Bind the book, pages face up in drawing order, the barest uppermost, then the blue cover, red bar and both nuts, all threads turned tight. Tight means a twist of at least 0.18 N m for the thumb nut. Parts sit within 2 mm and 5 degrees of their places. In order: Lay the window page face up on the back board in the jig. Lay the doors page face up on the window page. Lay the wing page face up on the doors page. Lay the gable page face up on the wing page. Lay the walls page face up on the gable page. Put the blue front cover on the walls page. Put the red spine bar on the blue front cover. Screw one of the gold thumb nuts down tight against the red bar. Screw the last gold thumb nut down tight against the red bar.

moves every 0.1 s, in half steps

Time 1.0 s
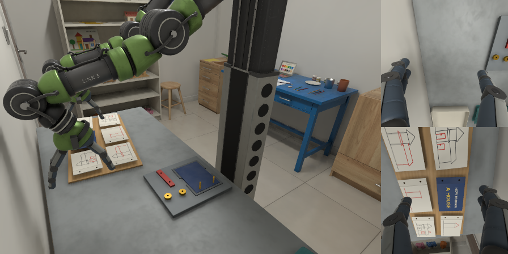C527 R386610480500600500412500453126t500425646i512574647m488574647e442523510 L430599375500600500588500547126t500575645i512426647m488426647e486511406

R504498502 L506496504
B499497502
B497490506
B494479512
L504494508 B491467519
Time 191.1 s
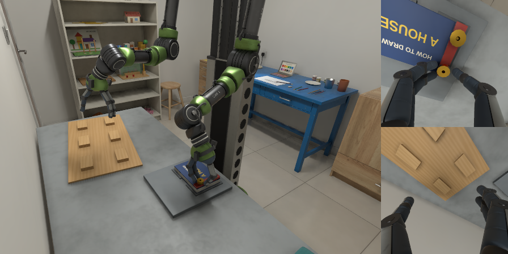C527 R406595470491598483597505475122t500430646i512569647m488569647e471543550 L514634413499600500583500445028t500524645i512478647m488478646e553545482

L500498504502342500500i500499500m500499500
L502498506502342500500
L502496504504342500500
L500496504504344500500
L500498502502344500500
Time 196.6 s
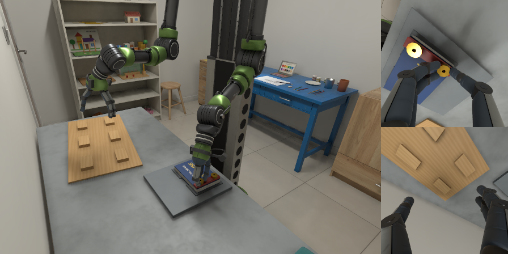C527 R406595470491598483597505475122t500430646i512569647m488569647e471543550 L513634413500600500462500407017t500518645i512484646m488484646e565546496

L502498504500446500500t500502500i500498500m500498500
L502498502500420500500t500503500i500497500m500497500
L502498502500400500500t500504499i500496500m500496500
L502498502500378500500i500496500m500496500
L502498500498360500500t500502500
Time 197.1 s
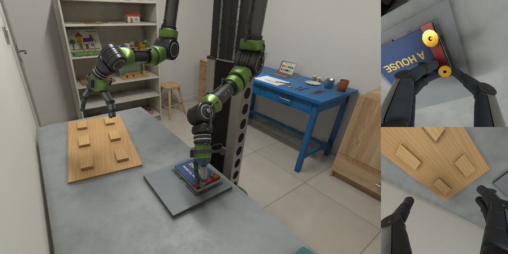C527 R406595470491598483597505475122t500430646i512569647m488569647e471543550 L513634414499600501522501403026t500523645i512480646m488480646e562546492

L502498500498348500500i500497500m500498500
L500498500498344498500m500498501
L500498502500342498500
L500498502502342498500
L502498504502342500500m500499500
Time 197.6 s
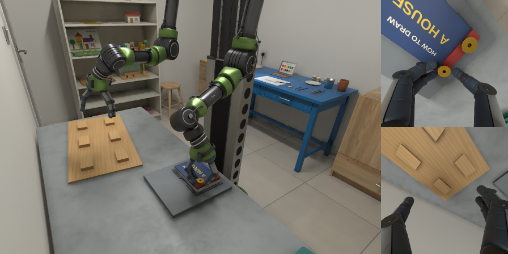C527 R406595470491598483597505475122t500430646i512569647m488569647e471543550 L513634413499600499597501474029t500524645i512477646m488478647e550544479

L502498504502344500500
L502498506502344500500
L500496504504344500500
L500496504504342500500
L500498502502342502500
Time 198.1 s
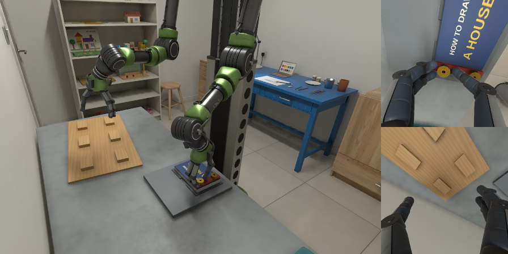C527 R406595470491598483597505475122t500430646i512569647m488569647e472543550 L513634414500600499567501574030t500524645i512477646m488477646e544540466

L500498502502342500500
L500498502502344500500
L500498502502344502500
L500498504502344502500
L500498502500344502500
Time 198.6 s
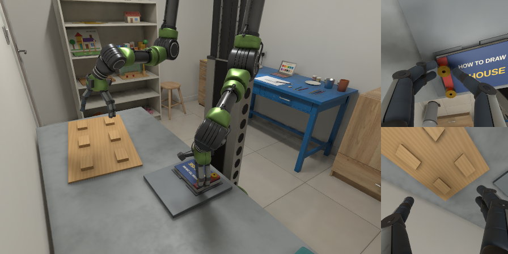C527 R406595470491598483597505475122t500430646i512569647m488569647e472543550 L513635414500600499465501594030t500524645i512477646m488477646e551541468

L500498502502342502500
L500498502500342502500
L500498502500342502500
L500498502500344502500
L500498502500352502500t500495500i500504500m500505500
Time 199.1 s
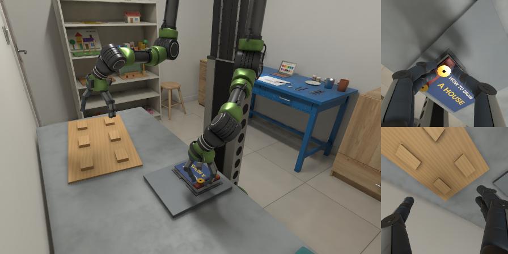C527 R406595470491598483597505475122t500430646i512569647m488569647e472543550 L513634413501600500402501522030t500524645i512477646m488477646e559545483

L498498502498384502500
L498498500498424502500t500495500
L498498500498472500500t500495500i500504500m500505500
L500498502498516500500t500495500i500504500m500505500
L502500502498568500500t500499500m500505500
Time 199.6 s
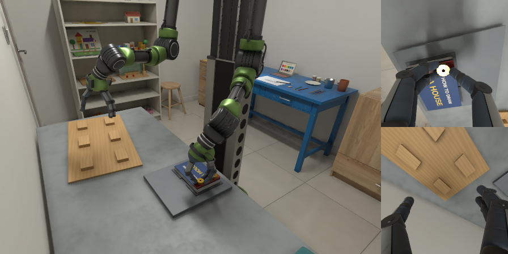C527 R406595470491598483597505475122t500430646i512569647m488569647e471543550 L513634413500600500403500476018t500518646i512482647m488484647e562546491

L502500502498612500500t500499500i500501500m500501500
L502500502500642500500t500495498i500502499m500502499
L500498502500654500500t500491496i500504498m500504498
L502498502500658500500t500490496i500505498m500505498
L502498502502658500500
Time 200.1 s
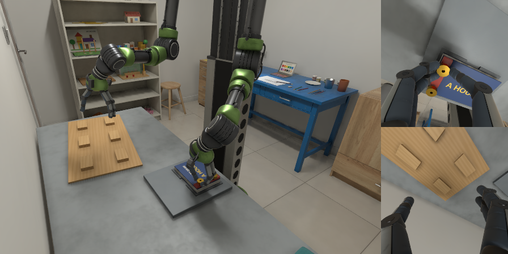C527 R406595470491598483597505475122t500430646i512569647m488569647e471543550 L513635414500600499425501567016t500517645i512483646m488484646e557544478

L502496502502658500500i500505499m500506498
L502496502502658500500
L502496502502658500500
L502498502502658498500
L502496502502658498500
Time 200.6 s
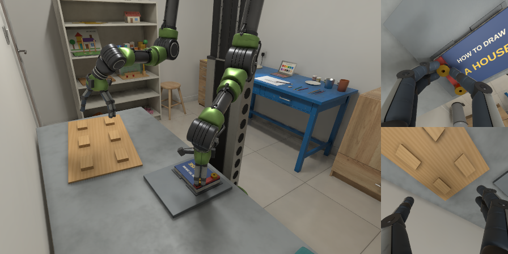C527 R406595470491598483597505475122t500430646i512569647m488569647e472543550 L513635414499600499525501597016t500517645i512483646m488484646e548540465

L502496502500658496500
L502496502500658496500
L500498502500660496500
L500498502500660498500
L500498502500660498500
